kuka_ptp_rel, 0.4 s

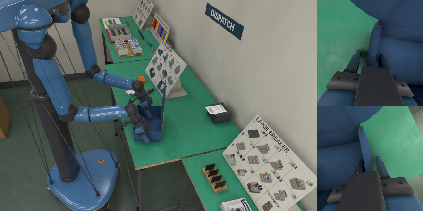R joints -16 0 93 -5 -70 13, 506 -112 27, 40 3 -91, 7 -100 0, 36. L joints -17 -1 94 -7 -73 21, 493 116 23, 37 1 -93, 6 -100 2, 54. Torso joints 799. Base. Camera 639 -1104 1076, -6 78 -63, 99 11 4

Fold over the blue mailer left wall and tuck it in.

R: PTP_REL {A1 -0.02, A2 -0.18, A3 1.20, A4 0.01, A5 -0.99, A6 -0.07}
L: PTP_REL {A1 -0.09, A2 -0.24, A3 1.40, A4 0.03, A5 -1.13, A6 -0.09}
L: GRIP(69.8)
